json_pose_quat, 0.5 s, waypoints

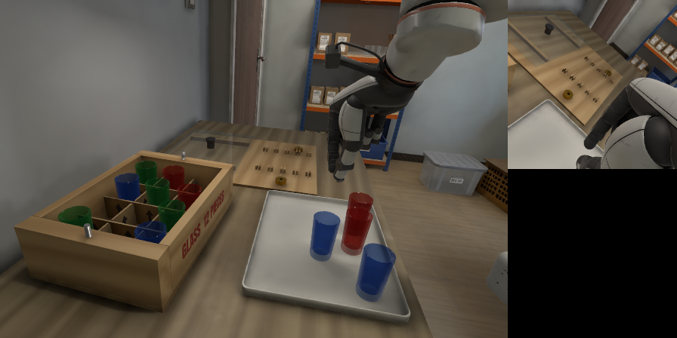R 438 -235 145, 5 -1 -100, 3 -100 1, 1, tips 21 50 176, 23 83 178, 9 62 105, -14 57 94, -30 56 84. Base. Camera 626 284 376, -5 -91 -42, -100 3 6
{"arm": {"position": [0.438, -0.235, 0.145], "rotation": [0.003, 1.000, 0.015, 0.023], "gripper": 0.001, "thumb": [0.021, 0.050, 0.176], "index": [0.023, 0.083, 0.178], "middle": [0.009, 0.062, 0.105], "ring": [-0.014, 0.057, 0.094], "little": [-0.030, 0.056, 0.084]}, "base": [0.000, 0.000, 0.000]}

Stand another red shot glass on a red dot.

{"arm": {"position": [0.378, -0.250, 0.118], "rotation": [0.000, 0.998, -0.056, 0.005], "gripper": 0.002, "thumb": [0.022, 0.049, 0.177], "middle": [0.009, 0.062, 0.104], "ring": [-0.014, 0.058, 0.093]}}
